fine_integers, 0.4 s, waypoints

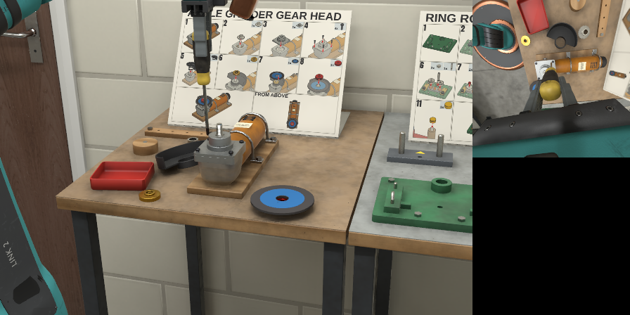R 405 -230 267, 0 0 -100, 99 -13 0, 31. Camera -780 -347 532, 92 5 -38, 4 -100 -3
40453,-22999,26667,-23597,-20739,-73,3094

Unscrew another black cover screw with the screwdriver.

41124,-23147,26719,-30669,-6898,-43,2161
